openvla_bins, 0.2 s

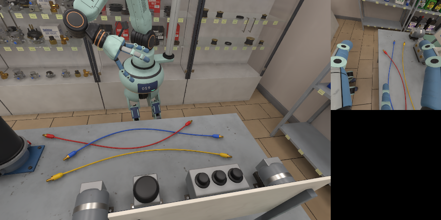R -98 -189 645, 82 42 38, -19 83 -53, 142, tips 0 -82 147, 71 41 147, -71 41 147. Base. Camera 1480, 7 -73 -68

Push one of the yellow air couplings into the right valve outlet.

128 128 128 128 128 128 255 128 128 128 128 128 128 128 128 128 143 147 111
